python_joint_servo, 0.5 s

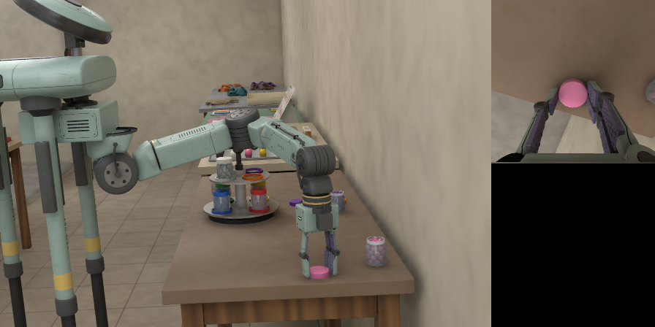R joints -19 104 97 90 -104 -83 1, 727 -244 20, 0 0 -100, 94 34 0, 47. Torso joints 619. Base. Camera 609 -1578 539, -3 98 -20, 100 2 -5
arm.servo_j([-0.329, 1.812, 1.690, 1.568, -1.818, -1.455, 0.015])
arm.gripper.move(0.047)
torso.move(0.619)
base.move(0.000, 0.000, 0.000)

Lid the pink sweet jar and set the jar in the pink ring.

arm.servo_j([-0.299, 1.869, 1.657, 1.336, -1.884, -1.559, 0.201])
arm.gripper.move(0.038)
